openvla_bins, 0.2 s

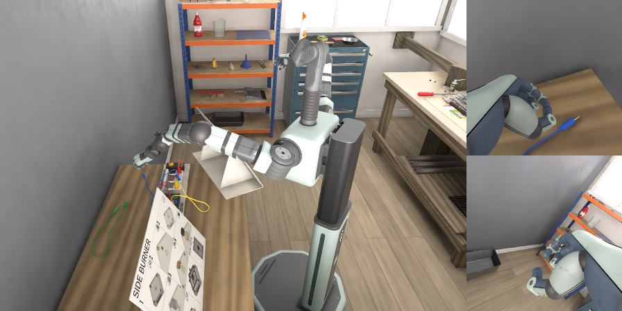R 262 -507 1965, -40 78 48, -56 -62 55, 11, tips 15 23 91, 15 56 92, 5 37 62, -9 33 55. L -426 44 1568, -15 50 86, 94 -20 28, 0, tips 14 -35 91, 16 -43 92, 5 -37 62, -9 -33 55. Base. Camera 1839, -1 -84 -55

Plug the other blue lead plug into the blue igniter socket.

128 128 128 128 128 128 34 128 128 128 128 128 128 128 128 128 128 128 128 129 139 133 128 128 128 1 127 131 129 127 124 130 128 128 128 128 128 127 128 128 128
